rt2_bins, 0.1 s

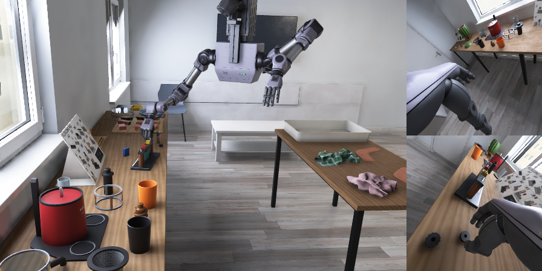R 423 -438 53, 0 0 -100, 97 24 0, 39, tips 15 20 124, 23 74 125, 5 74 125, -11 40 66, -27 38 60. L 517 347 406, 0 0 -100, -100 0 0, 96, tips 15 12 123, 26 -105 124, 5 -106 125, -16 -106 122, -40 -102 103. Base. Camera 2310 773 743, -88 -39 -28, -41 91 3

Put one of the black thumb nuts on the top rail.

0 128 128 121 128 128 128 150 128 128 128 128 128 128 128 128 128 128 128 128 128 128 128 128 128 128 128 128 128 0 128 128 128 128 128 128 128 128 128 128 128 128 128 128 128 128 128 128
